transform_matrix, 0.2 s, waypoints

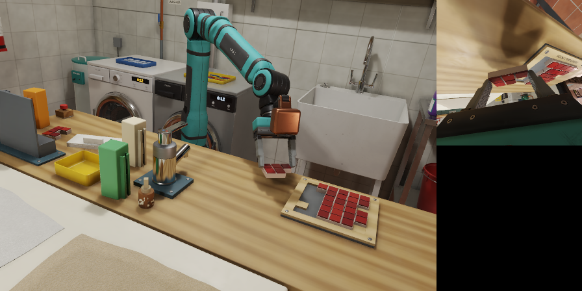R 582 391 64, 56 25 -79, -41 91 0, 77. Camera 1385 408 441, -89 -20 -40, -25 96 8
matrix: -0.717 -0.412 0.562 0.582 -0.327 0.911 0.250 0.391 -0.616 -0.005 -0.788 0.064; gripper: 0.077

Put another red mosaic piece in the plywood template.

matrix: -0.633 -0.592 0.499 0.587 -0.469 0.806 0.363 0.413 -0.617 -0.004 -0.787 0.065; gripper: 0.067
